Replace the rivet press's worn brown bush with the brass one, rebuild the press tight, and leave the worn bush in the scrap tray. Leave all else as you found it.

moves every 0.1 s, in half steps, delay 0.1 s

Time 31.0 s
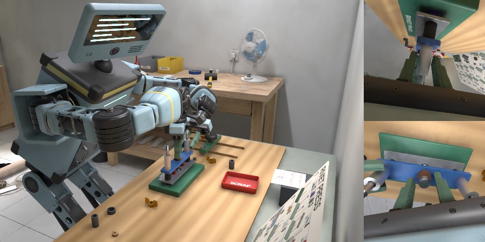C519 R497619497500600500492500400037e457567431 L504617510459550424588500453029e512588628

R500512500 L489516480
L496520493
L500522500
L501528502502500501500
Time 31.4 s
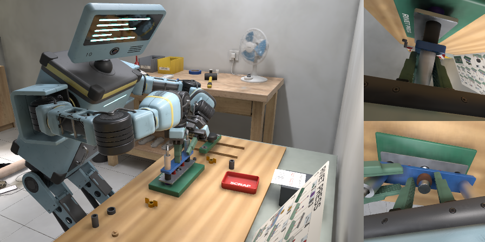C519 R497622498501600500492500400037e457569431 L501620505459550423588499453029e513589624

L499536502
L499542502
hold
hold
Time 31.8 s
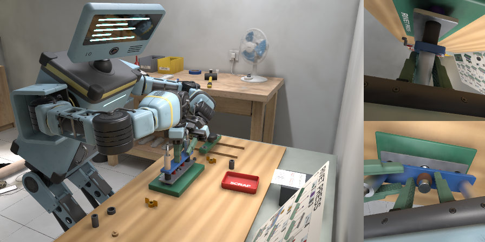C519 R497622498501600500492500400037e457569431 L501620505459547422588499453029e512591624

hold
hold
hold
R505502497
R507502496
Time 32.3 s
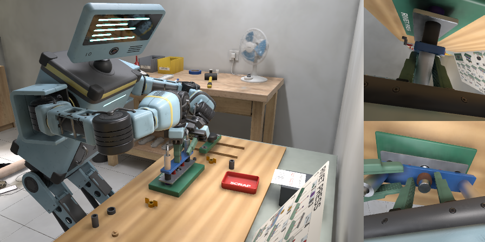C519 R497622498501600500492500400037e457569431 L501620505459546421588499453029e512592624

hold
hold
hold
R504502499502500501463
hold
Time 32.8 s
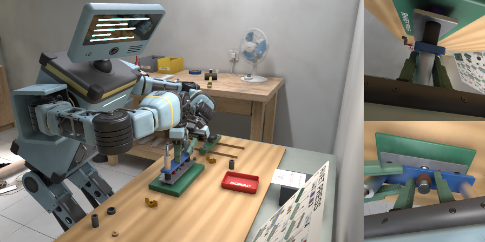C519 R497622497501600500492500400037e457569431 L501620505459546421588499453029e512592624

hold
hold
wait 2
R502500499499502502500
R502496499499506502500
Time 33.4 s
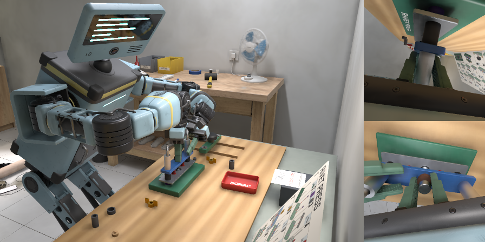C519 R497622498501600501492501400024e457569430 L501620505459546421588499453029e512592624

R502494499500516500500
R503490497500532500500e498484499 L499544504
R502488499500544500500
R502486499500552500500
